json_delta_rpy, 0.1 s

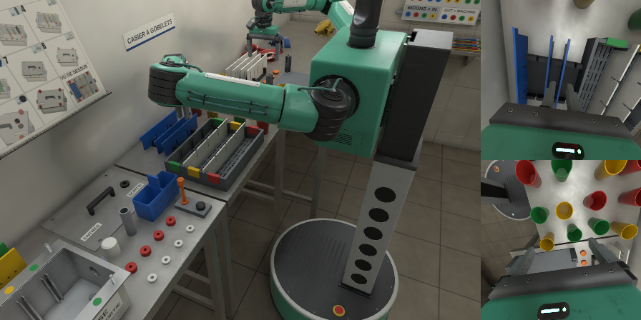R 475 -241 1108, -1 0 -100, 100 5 -1, 110. L 658 107 961, -1 0 -100, -100 -4 1, 22. Base. Camera -105 993 1618, 40 -68 -61, -88 -48 -4

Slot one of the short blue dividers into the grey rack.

{"left": {"position": {"x": -0.4, "y": 3.4, "z": -6.7}, "rotation": {"roll": 0.1, "pitch": -0.2, "yaw": 0.0}}}
